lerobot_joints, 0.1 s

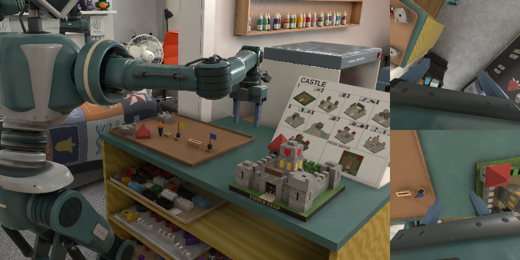R joints 69 100 -65 100 -86 93 16, 321 -551 948, 0 0 -100, -25 -97 0, 63. L joints 127 42 -110 87 -63 98 -137, 478 233 1102, 0 0 -100, 0 100 0, 110. Torso joints 344. Base. Camera -820 -830 1322, 88 35 -33, 38 -93 2
{"right_j1.pos": 68.6, "right_j2.pos": 99.6, "right_j3.pos": -65.2, "right_j4.pos": 100.0, "right_j5.pos": -86.1, "right_j6.pos": 93.1, "right_j7.pos": 16.0, "right_grip.pos": 57, "left_j1.pos": 127.3, "left_j2.pos": 41.6, "left_j3.pos": -109.6, "left_j4.pos": 87.4, "left_j5.pos": -63.2, "left_j6.pos": 97.7, "left_j7.pos": -137.2, "left_grip.pos": 100, "t1.pos": 343.6, "forward.pos": 0.0, "left.pos": 0.0, "turn_left.pos": 0.0}

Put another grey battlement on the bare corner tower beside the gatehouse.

{"right_j1.pos": 67.5, "right_j2.pos": 97.2, "right_j3.pos": -64.2, "right_j4.pos": 108.3, "right_j5.pos": -86.1, "right_j6.pos": 93.0, "right_j7.pos": 24.1, "right_grip.pos": 57, "left_j1.pos": 127.3, "left_j2.pos": 41.6, "left_j3.pos": -109.5, "left_j4.pos": 87.4, "left_j5.pos": -63.2, "left_j6.pos": 97.7, "left_j7.pos": -137.2, "left_grip.pos": 100, "t1.pos": 343.6, "forward.pos": -0.2, "left.pos": -0.1, "turn_left.pos": 0.0}
